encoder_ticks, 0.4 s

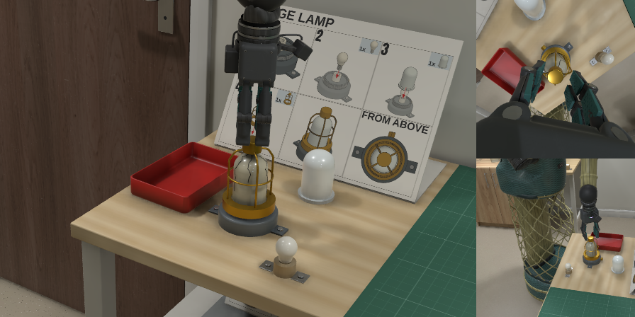R joints 131 -16 -30 117 -120 39 156, 640 -357 173, 0 0 -100, -64 -77 0, 48. Torso joints 716. Camera -117 -1219 678, 58 69 -44, 78 -63 5
3537,1862,1706,3375,684,2487,3822,48,716

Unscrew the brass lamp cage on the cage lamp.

3520,1862,1706,3373,712,2477,3848,48,716
